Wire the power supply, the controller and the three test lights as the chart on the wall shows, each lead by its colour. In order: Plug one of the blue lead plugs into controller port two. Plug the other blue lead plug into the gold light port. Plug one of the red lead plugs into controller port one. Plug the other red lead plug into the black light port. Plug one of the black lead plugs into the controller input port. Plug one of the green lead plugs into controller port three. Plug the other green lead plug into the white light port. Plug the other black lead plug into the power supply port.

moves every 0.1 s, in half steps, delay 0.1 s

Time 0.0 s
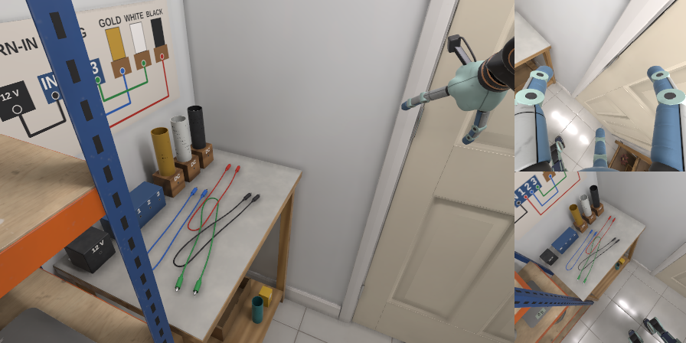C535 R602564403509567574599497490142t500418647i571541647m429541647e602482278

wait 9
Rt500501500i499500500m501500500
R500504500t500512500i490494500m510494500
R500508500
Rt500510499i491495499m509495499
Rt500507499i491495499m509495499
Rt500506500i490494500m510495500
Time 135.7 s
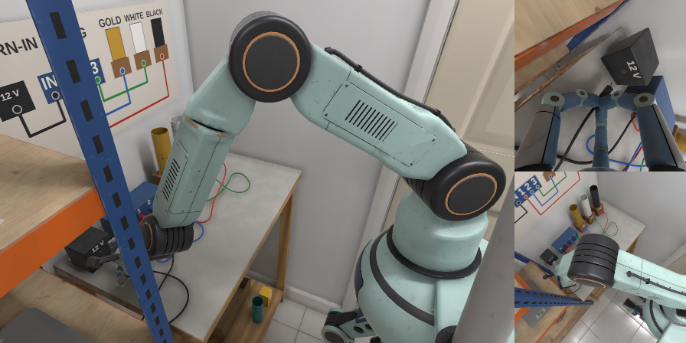C535 R422647365440573532508466594001t500491633i505503631m492507634e504525353

R499500502
hold
hold
R488500505500502500500
R477500511502504501500
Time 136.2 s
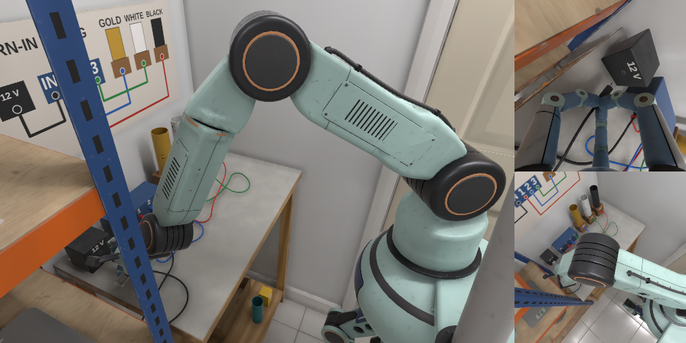C535 R422647365440573531508466594001t500491634i505503631m492507634e504525354

R472500513501504503500
R472500513501504503500
R480500510
R487498505
R488498505
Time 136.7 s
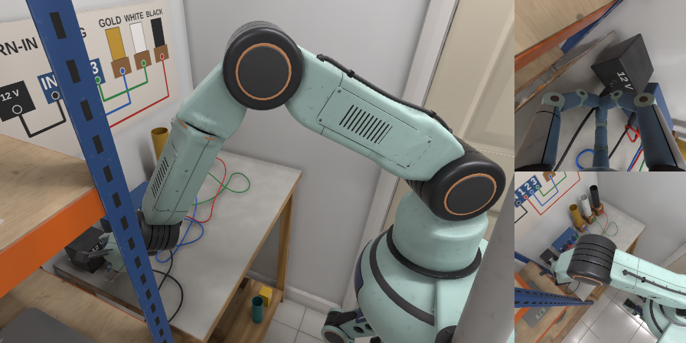C535 R415647369440572534511465593001t500491634i505503631m492507634e501529354

R488500505
R486500506t500510493i492495494m512491490
R483500507t500511492i491494492m513491488
R481500511t500512491i489494491m515490487
R481498511i489493491m515490486
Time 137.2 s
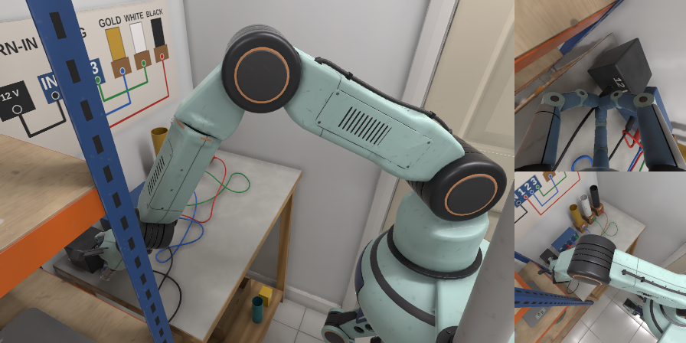C535 R413647369440573534511466593001t500491633i504503630m491506634e501530355

R484498510
hold
R494500504
R499500502
R502500501
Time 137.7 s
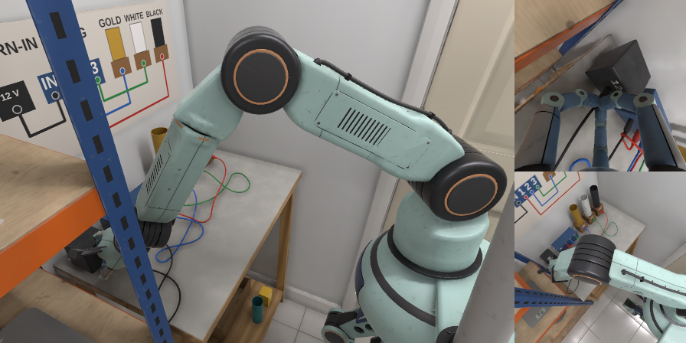C535 R412647370440572534511466593001t500491633i504503630m491506634e501530355

R504500500
Rt500511492i491494493m513491488
Rt500510493i492495494m512492490
Rt500511492i491494492m513491488
Rt500510493i492495494m512492490
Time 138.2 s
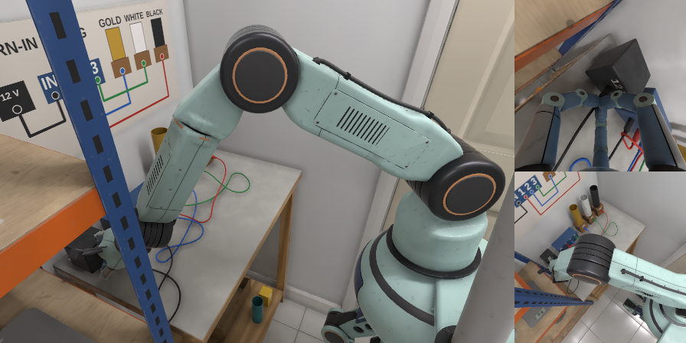C535 R412647370440572534511465593001t500491634i505503630m492506634e501530355

Rt500509494i493496495m511492491
R505498498t500506495i496498497m507494493
R506498496t500499498i503502500m500498497
Rt500494499i508504501m495501498
Rt500493499i508504502m494501499
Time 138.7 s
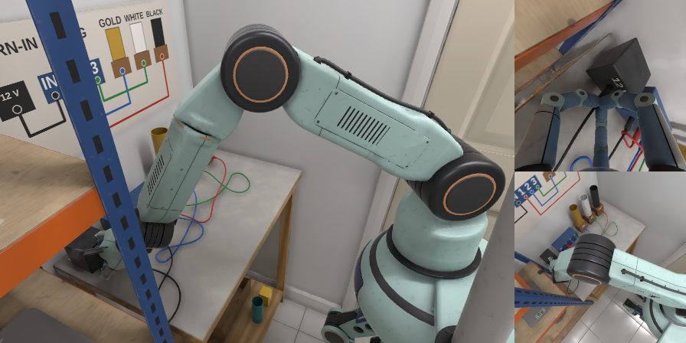C535 R413647370440572534511466593004t500489632i507505631m491506632e501529355

Rt500495500i506503502
hold
R502498501t500497500i504502500m497502500
R512484499501500503500i503502500
R522468495502500505500
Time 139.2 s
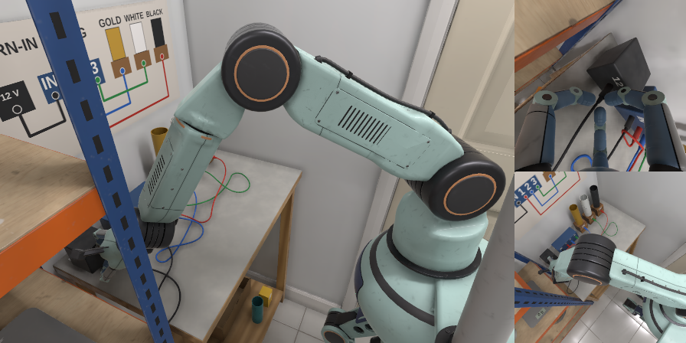C535 R413647370440572534511465593018t500483632i514508632m485508632e501529355

R537454498504502506500
R549446504505502507500t500494500i505503500m495503500
R558442508505502509500t500485503i515509505m485509505
R564442515505502509500t500481510i521512513m479512513
R566444519507504508500t500477513i518510511m482510511
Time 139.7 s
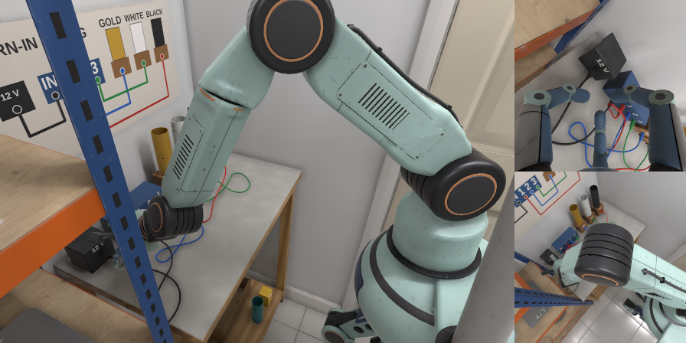C535 R426632370435566537515463592041t500472634i525514636m475514636e510516355

R566446521505504507500i514508508m486508508
R566446523505502507500i507504503
R566448525507502508500
R559454520505504509500
R548462515505504507500t500499500
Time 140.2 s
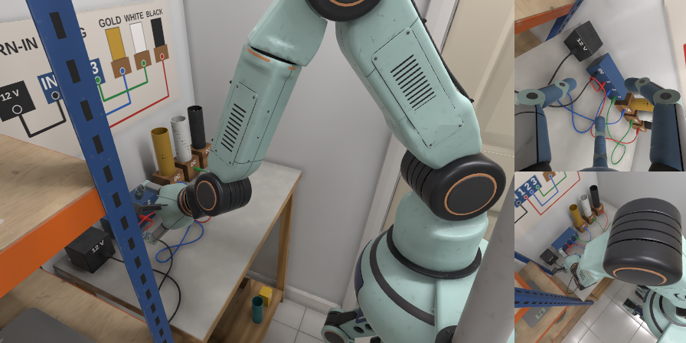C535 R444617377430558542520460589080t500452646i542524646m458524647e524502357

R532472511505502504500
R522482506503502504500
R513490504
R506496501
hold
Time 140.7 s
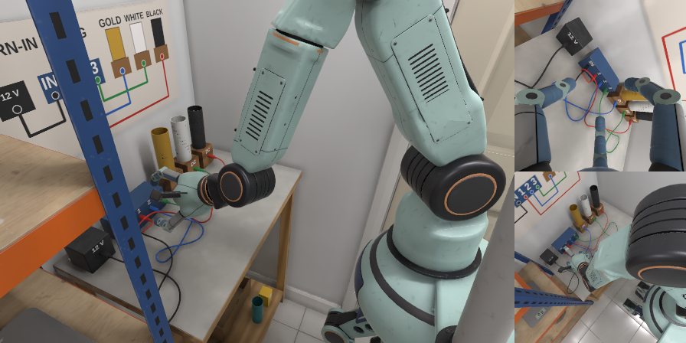C535 R451611379429555544523458588081t500452646i542524646m458524647e532496358

hold
hold
hold
hold
hold
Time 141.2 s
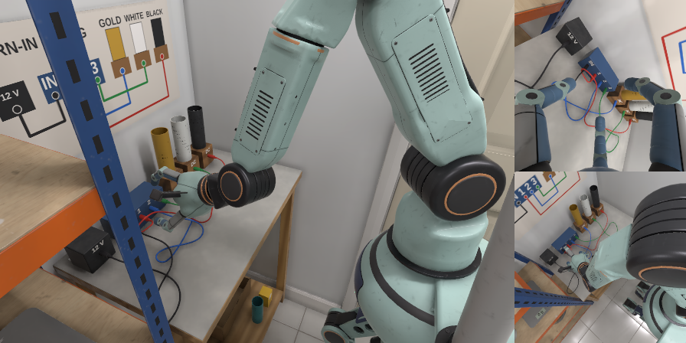C535 R451611379429555544523458588081t500452647i542524646m458524647e532496358

hold
hold
hold
hold
hold
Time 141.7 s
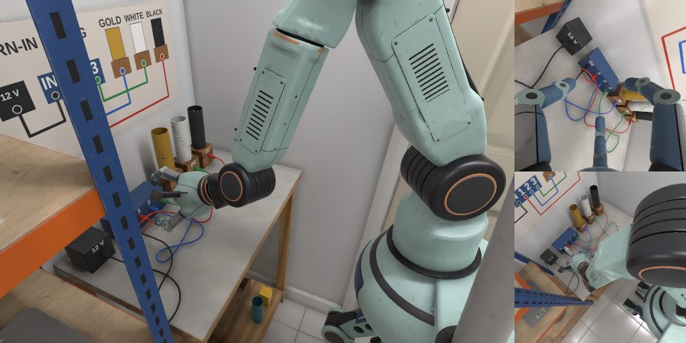C535 R451611379429555544523458588081t500452647i542524646m458524647e532496358

done
